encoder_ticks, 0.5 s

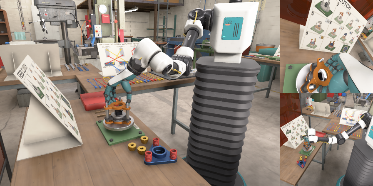R joints 45 4 62 -33 -94 68, 595 -369 110, 0 0 -100, 23 -97 0, 51, tips 15 14 125, 22 82 125, 3 78 125, -12 74 122, -27 77 109. Torso joints 396. Base. Camera 1155 -40 373, -87 -37 -33, -40 92 1
2565,2096,2750,1678,977,2823,51,15,14,125,22,82,125,3,78,125,-12,74,122,-27,77,109,396,0,0,2048

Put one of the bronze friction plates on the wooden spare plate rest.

2511,2186,2951,1798,927,2633,36,17,37,120,21,68,124,4,71,124,-12,74,122,-27,76,109,397,0,0,2048
